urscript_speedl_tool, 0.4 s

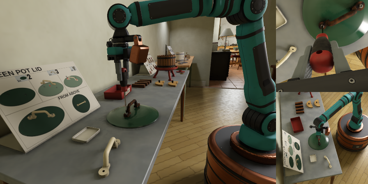R -68 113 613, 0 100 0, 59 0 81, 31. Camera 319, -1 28 96, 100 5 0

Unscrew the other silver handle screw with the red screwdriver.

speedl(in_tool([-0.001, -0.002, 0.000, 0.01, 0.01, -1.28]), a=5)
rq_move(205)
